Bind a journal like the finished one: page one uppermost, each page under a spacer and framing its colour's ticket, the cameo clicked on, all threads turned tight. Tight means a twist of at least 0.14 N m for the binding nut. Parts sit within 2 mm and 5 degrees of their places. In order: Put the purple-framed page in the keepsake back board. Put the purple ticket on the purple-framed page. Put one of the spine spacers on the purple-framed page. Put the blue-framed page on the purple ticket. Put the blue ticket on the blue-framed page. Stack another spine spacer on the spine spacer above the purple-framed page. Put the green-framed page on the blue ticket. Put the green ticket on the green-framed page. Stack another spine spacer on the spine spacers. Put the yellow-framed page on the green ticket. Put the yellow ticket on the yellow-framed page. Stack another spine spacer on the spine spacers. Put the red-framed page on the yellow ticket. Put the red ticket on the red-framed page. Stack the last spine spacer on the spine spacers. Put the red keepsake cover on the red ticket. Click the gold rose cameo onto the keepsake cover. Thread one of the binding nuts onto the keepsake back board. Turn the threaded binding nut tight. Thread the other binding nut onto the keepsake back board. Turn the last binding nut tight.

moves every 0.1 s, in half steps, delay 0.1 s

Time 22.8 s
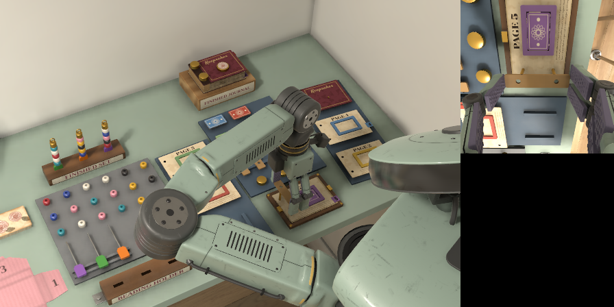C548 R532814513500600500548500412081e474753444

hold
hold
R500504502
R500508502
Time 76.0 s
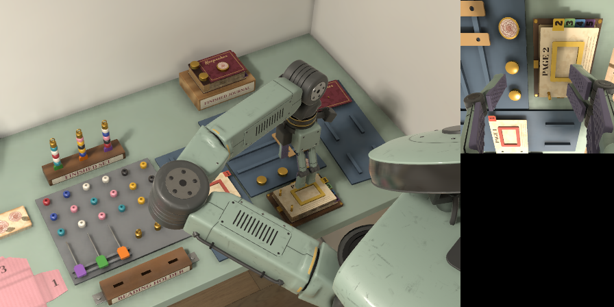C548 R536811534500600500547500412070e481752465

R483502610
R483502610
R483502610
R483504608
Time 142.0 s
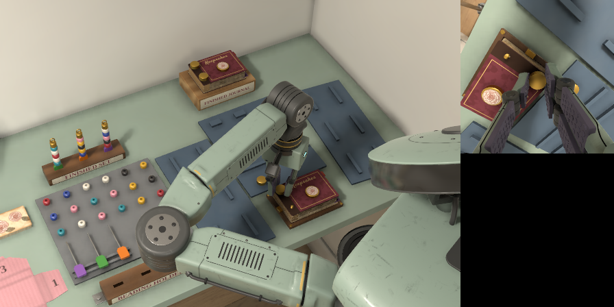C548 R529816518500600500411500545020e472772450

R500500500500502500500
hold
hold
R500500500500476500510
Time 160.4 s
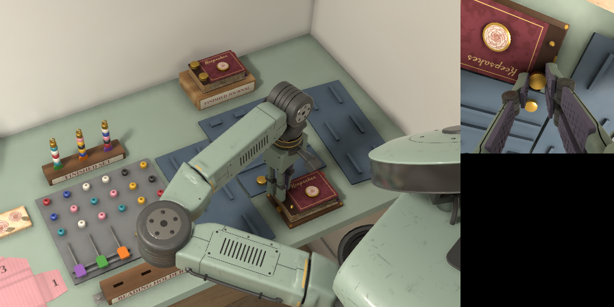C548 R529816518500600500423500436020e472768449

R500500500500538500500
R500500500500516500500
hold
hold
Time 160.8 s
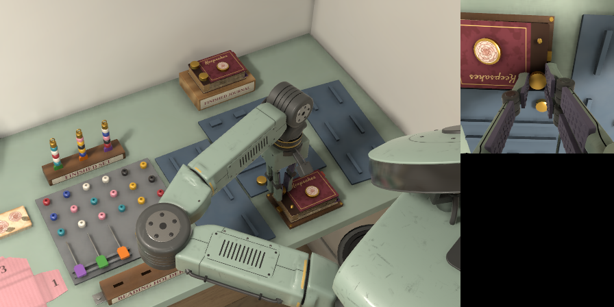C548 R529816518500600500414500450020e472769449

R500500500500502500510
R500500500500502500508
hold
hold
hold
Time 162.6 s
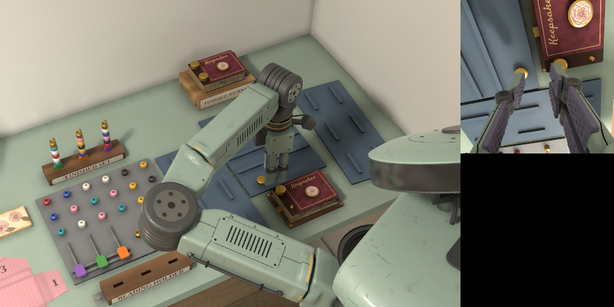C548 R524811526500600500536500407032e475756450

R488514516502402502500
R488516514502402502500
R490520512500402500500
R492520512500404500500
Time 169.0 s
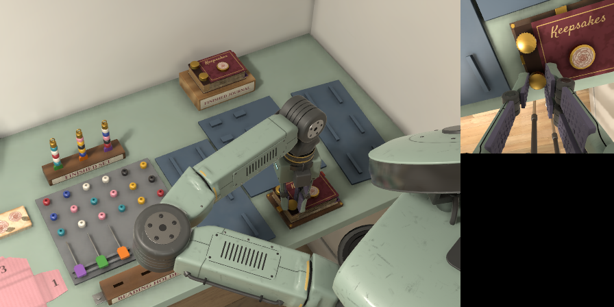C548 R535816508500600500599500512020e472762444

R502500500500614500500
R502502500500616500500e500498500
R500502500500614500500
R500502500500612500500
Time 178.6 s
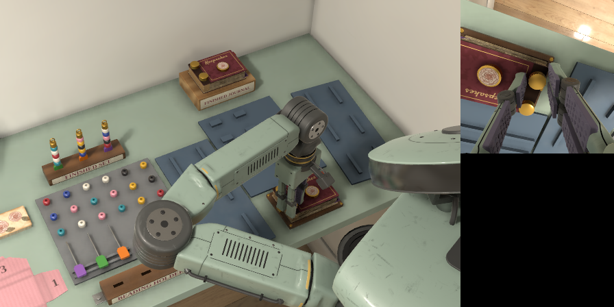C548 R535816508499600500446499416028e473756443

R500498500500384500500
R500500500502384500500
R500500500502386500500
R500500500500386500500e504484496
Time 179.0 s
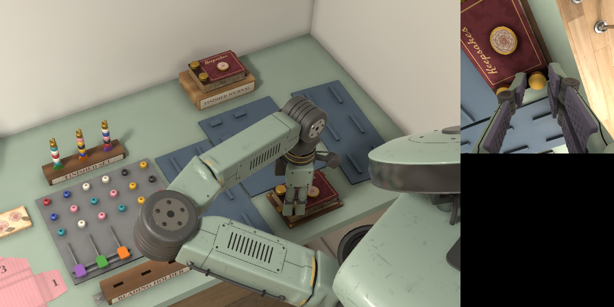C548 R535816508500600500516500401028e474750441

R500500500500384500500e502492498
R500500500500384500500e498504500
R498500500500386500500e498502498
R500500500500386500500e500496498
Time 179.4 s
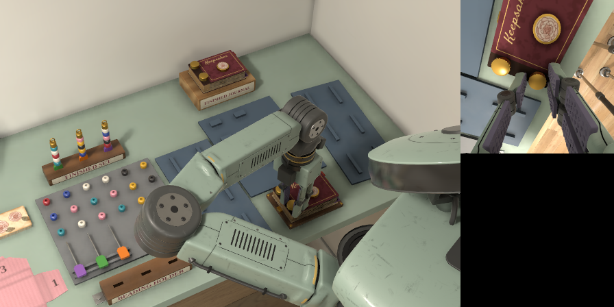C548 R535816508500600500584500445028e475747441

R500500500500388500500e500504500
R500500500500384500500e502496498
R500500500500384500500e498508500
R498500500500386502500e498498498
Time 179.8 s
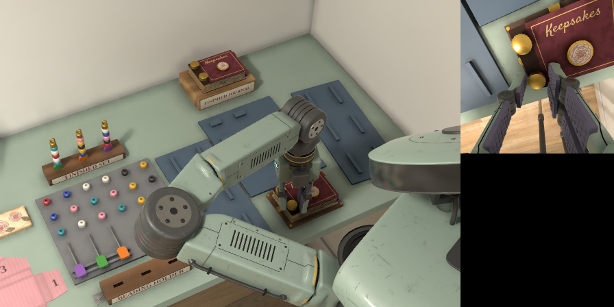C548 R535816508500600500597500523028e475747441

R500500500500384500500e498504500
R500500500500382500500e500498498
R500500500500384500500e502496498
R500500500500386502500e498502500
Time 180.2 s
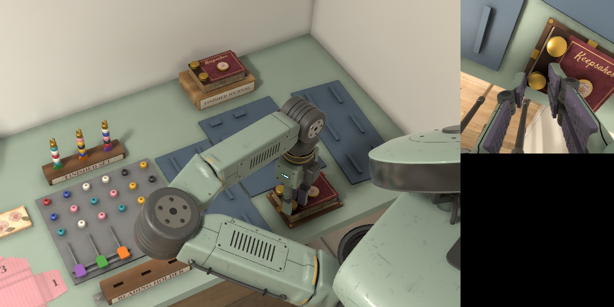C548 R535816508501600500549500587028e475747440

R500500498500390500500e502496500
R502500498500406500500
R500500500500436500486
R500500500500486500500
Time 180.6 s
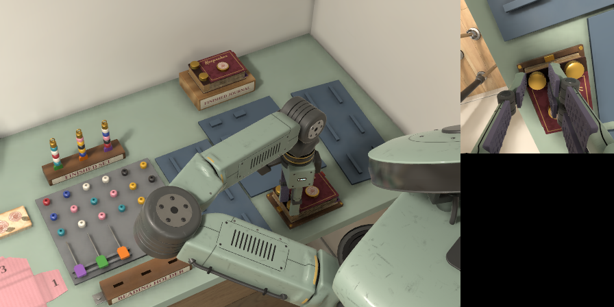C548 R535816508500600500470500595028e476744440

R500500500500534500500
R500500500500576500500e490536508
R500500502500602500500
R500500502500612500500
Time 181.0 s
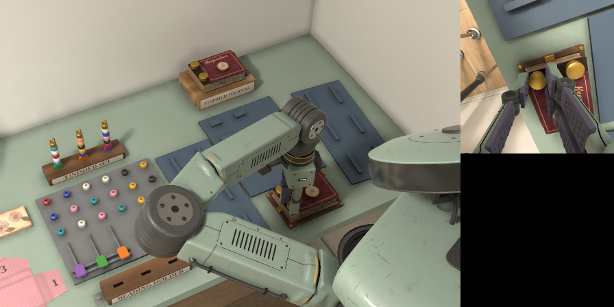C548 R535816508500600500491500600020e475747440

R500500502500614500500
R500500502500616500500
R500500502500618500500e490544508
R500500502500616498500
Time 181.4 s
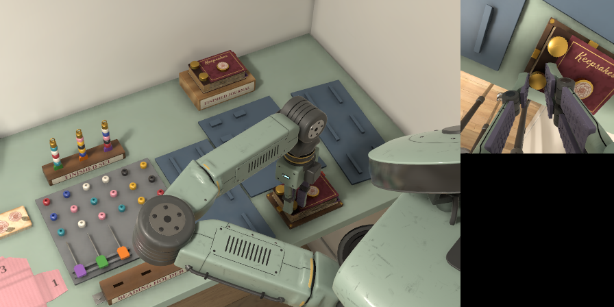C548 R535816508500600500565500576020e473755442

R500500502500614498500
R502500502500614500500
R502500500500616500500
R502500500500614498500e496536506
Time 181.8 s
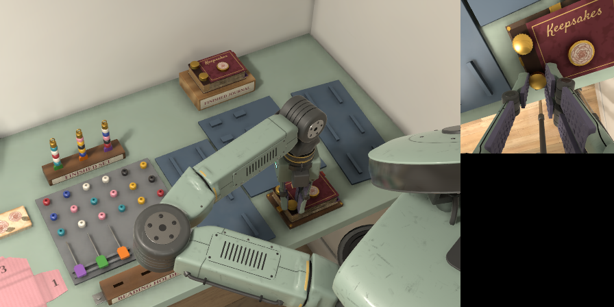C548 R535816508500600500600500503020e472763444

R500500500500616498500
R500500500500616500500e500500500
R500500500500614500500
R502500500500616500500
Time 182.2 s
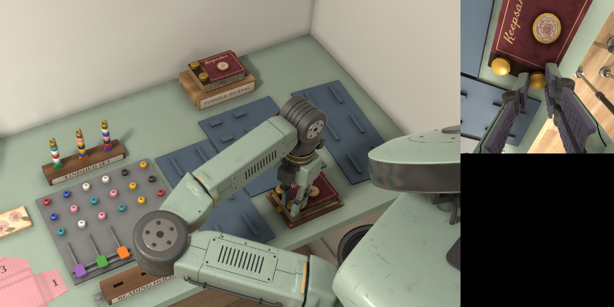C548 R535816508500600500562500422020e471767445

R500500500500614500500e502492500
R500500500500616500500e502484498
R500500500498616500500
R500500500498614500500e500500502
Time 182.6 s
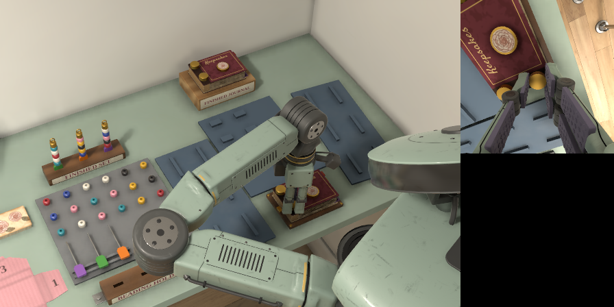C548 R535816508500600500495500400020e471766445

R500500500500614500500e500488496
R500500498500616500500
R500500500500616502500e498510502
R500500500500614500500e502492500
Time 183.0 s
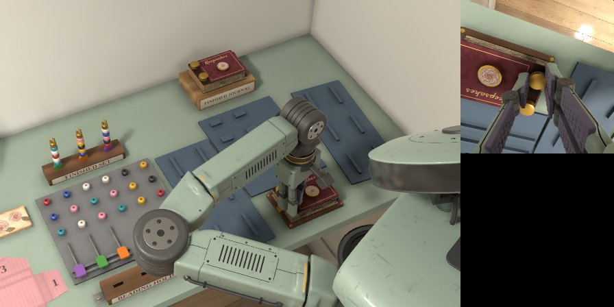C548 R535816508500600500418501443020e471768445

R500500500498618500500
R500500500500616502500
R500500500500614502500
R500500500500594500500
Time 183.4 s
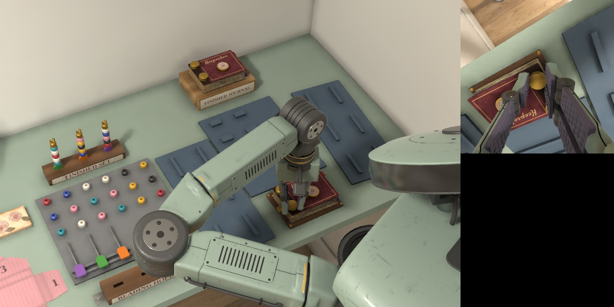C548 R535816508500600500401500511020e471769445

R500500500500566500500
R500500500500536500500
hold
hold
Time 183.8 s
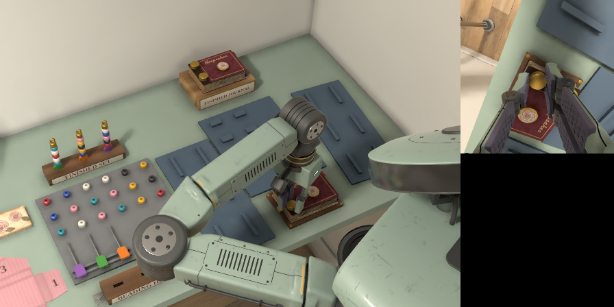C548 R535816508500600500419500558020e471772446

hold
R500500500500478500510
R500500500500450500507
R500500500500420500500
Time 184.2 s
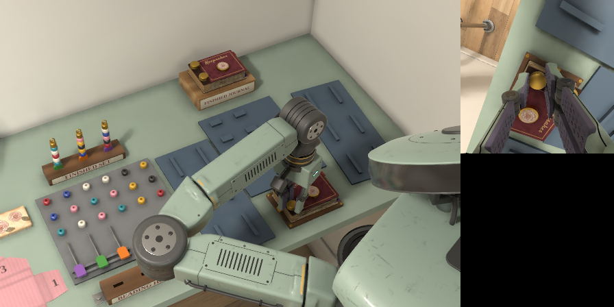C548 R535816508500600500416500555021e471772446

R500500500500398500500
R500500500500388502500
R500500500500384500500
R500500500500388500500
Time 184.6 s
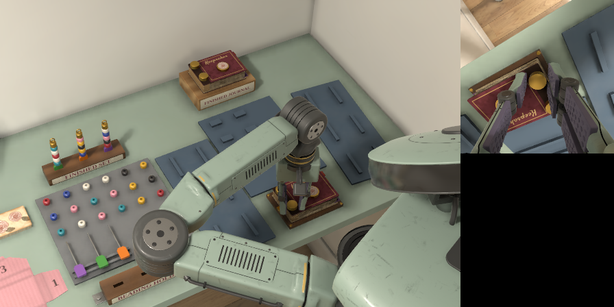C548 R535816508499600500402499480027e472765444

R500498500500388500500
R500498502500386500500
R500500502500386500500
R500500500500384500500
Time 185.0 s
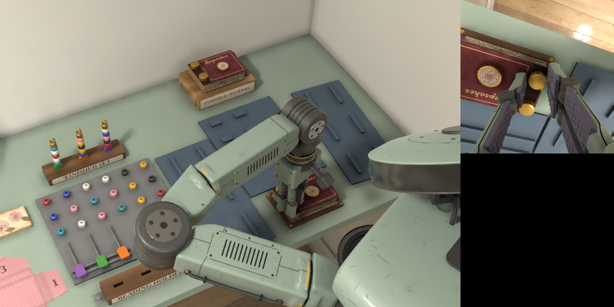C548 R535816508500600500438499421027e472759443

R500500500502386500500
R500500500502386500500
R500500500500384500500
R500500500500386500500
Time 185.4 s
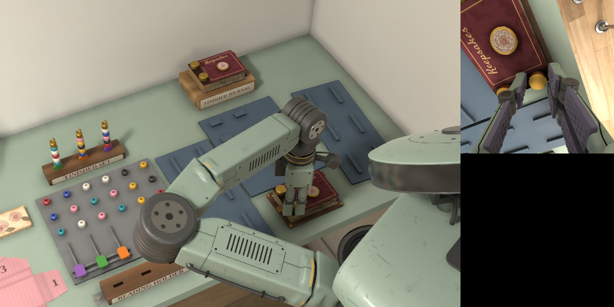C548 R535816508500600500516500401027e474751441

R498500500500384500500e502490496
R500500500500384500500e500498498
R500500502500386500500e498506502
R500500500500386500500e500502500
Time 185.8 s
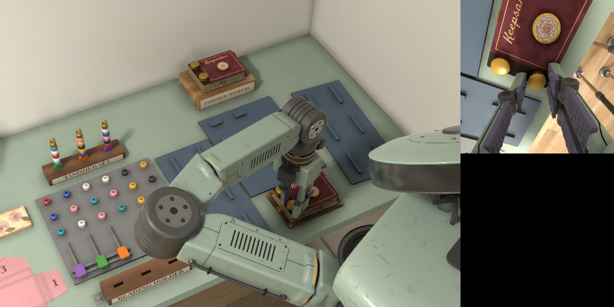C548 R535816508500600500588500453027e475747441

R500500500500386500500e500498498
R498500500500386500500e498504498
R500500500500384500500
R500500500500386500500e500498498
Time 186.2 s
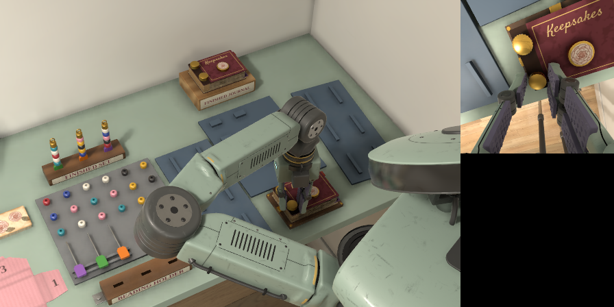C548 R535816508501600500594499533027e475747440

R500500498500386502500e500502502
R500500500500386502500e500498500
R500500500500386500500e500502500
R500498500500386500500e500494496
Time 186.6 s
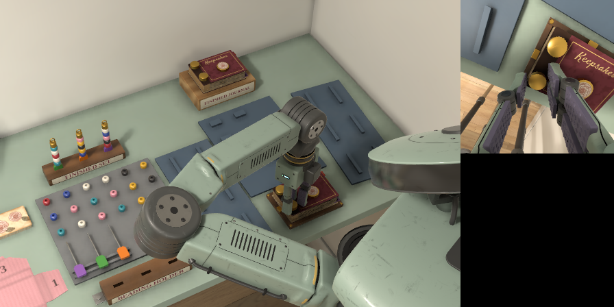C548 R535816508500600500549500587027e475747440

R500500498500388500500
R500500498500408500500
R500500500500434500487e504490498
R500500500500486500500
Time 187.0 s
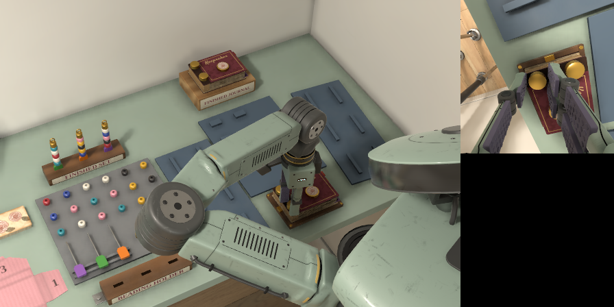C548 R535816508500600500476500597027e476743440

R500500500500534500500e490528506
R500500500500576500500
R500500502500602500500
R500500502500612500500
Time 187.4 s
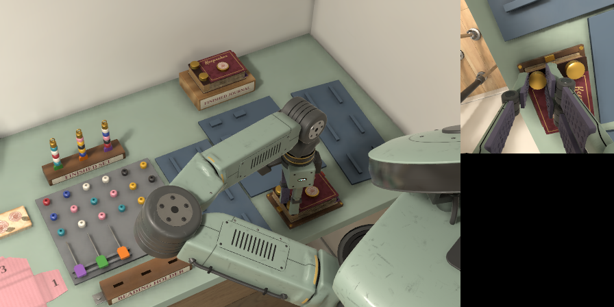C548 R535816508500600500491500600021e475747440

R500500502500616500500
R500500502500614500500e490544508
R500500502500616500500
R500500502500614498500
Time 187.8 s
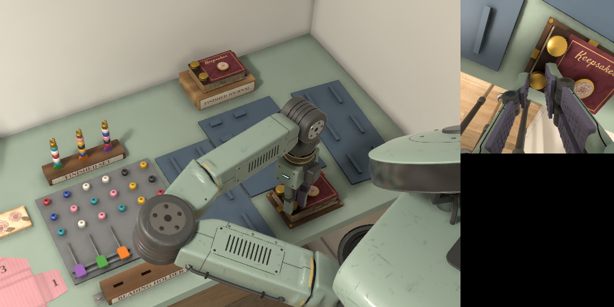C548 R535816508500600500573500568020e473757443

R500500502500616498500
R500500500500614500500
R500500500500616500500
R500500500500614498500e498540510
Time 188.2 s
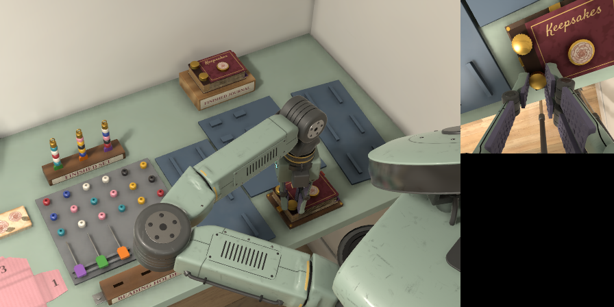C548 R535816508500600500600500502020e472762444

R502500500500616498500
R502500500500616500500e500502502
R500500500500614500500e500488496
R500500500498612500500
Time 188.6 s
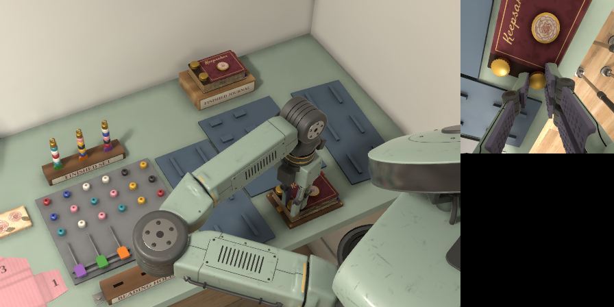C548 R535816508500600500569500428020e471767445

R500500500498614500500e500500502
R500500500498614500500e500492500
R500500498500616500500
R500500498500616500500e500512502
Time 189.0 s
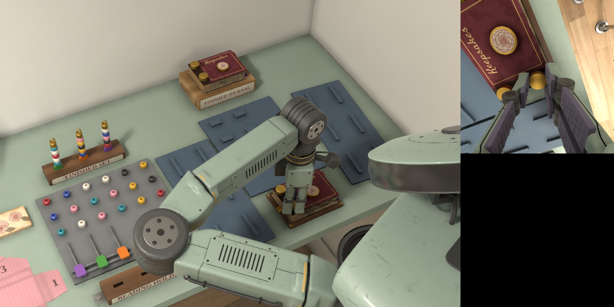C548 R535816508500600500485500401020e471767445

R500500498498614500500e502486500
R500500500498614500500
R500500500498618502500
R500500500500616500500e500500500
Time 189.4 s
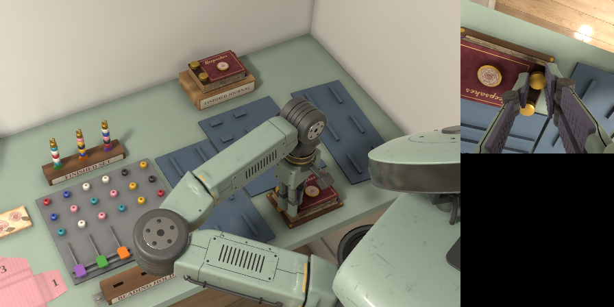C548 R535816508500600500424500435020e471767444

R500500500500616500500e500488496
R500500500500614500500
R500500500500610502500
R498500500500592500500
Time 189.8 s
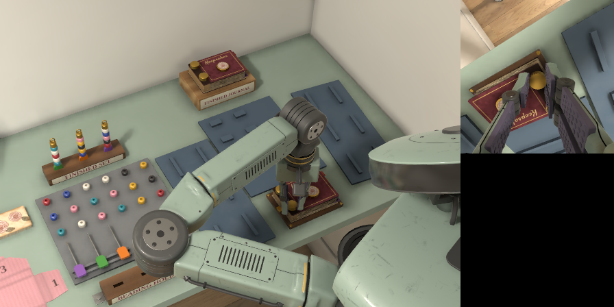C548 R535816508500600500401500513020e471768445

R498500500500566500500
R500500500500536502500
R500500500500514502500
hold
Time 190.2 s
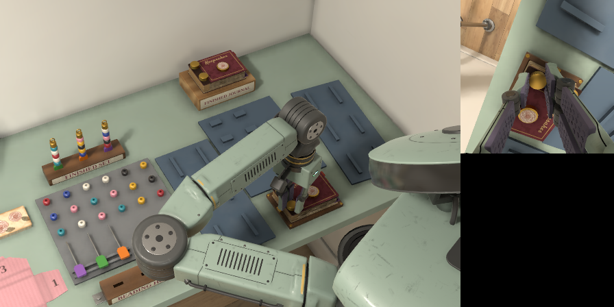C548 R535816508500600500419500559020e471771446

hold
R500500500500476500510
R500500500500450500508
R500500500500420500500
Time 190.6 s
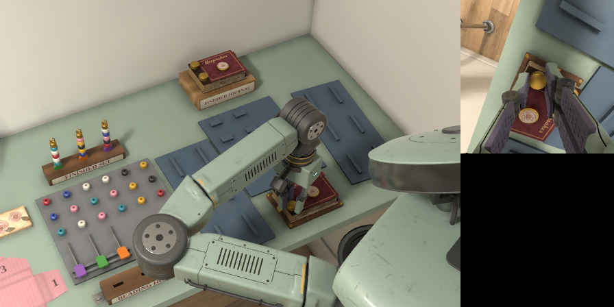C548 R535816508500600500416500555022e471771446

R500500500500398502500
R500500500500388502500
R500500500502388500500
R500498500502384500500
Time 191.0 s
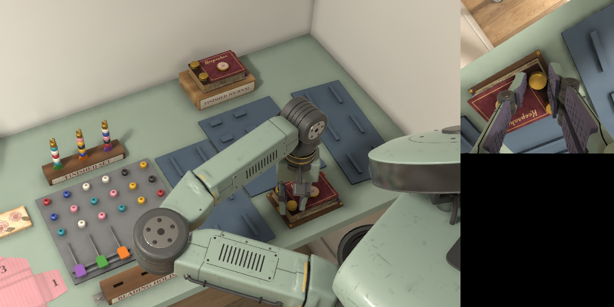C548 R535816508499600500400499492028e471766445

R500498500500384500500
R502500502500384500500
R500500502500386500500
R500500500500386500500
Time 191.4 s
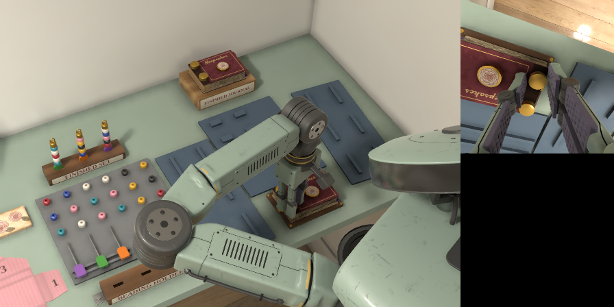C548 R535816508500600500439500421028e472758443

R500500500500386500500
R500500500502388500500
R498500500502386500500
R498500500500386500500e508470492
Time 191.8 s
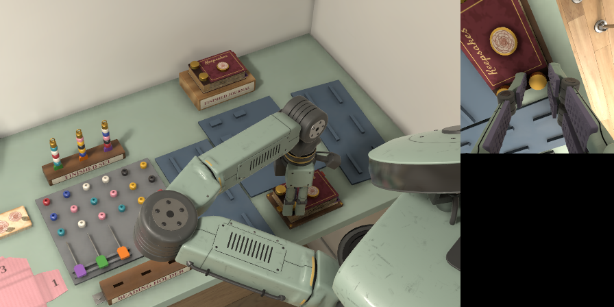C548 R535816508500600500516500401028e474750442

R500500500500386500500e502496500
R500500500500384500500
R500500500500386500500e498508502
R500498500500384500500e498502498
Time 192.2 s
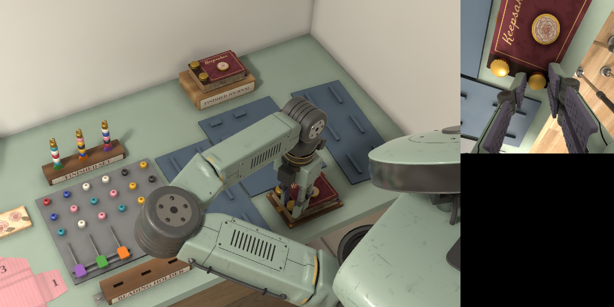C548 R535816508500600500583500444028e475747441

R500500500502386500500e498508500
R498500500500386500500e500502498
R500500500500388500500
R500500500500384500500e502498500
